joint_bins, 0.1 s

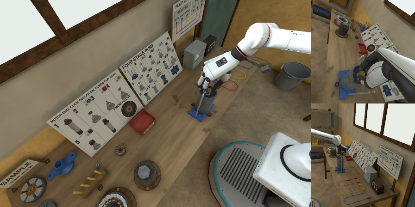R joints 10 3 103 18 71 -97, 585 34 209, 1 0 -100, 62 78 0, 15, tips 22 49 176, 34 84 178, 9 87 178, -14 58 84, -31 58 76. Torso joints 403. Base. Camera 468 521 802, 40 -36 -84, -75 -66 -8

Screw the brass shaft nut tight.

127 123 134 129 117 144 1 128 129 127 128 128 128 128 127 128 128 128 127 128 128 127 128 128 128 128
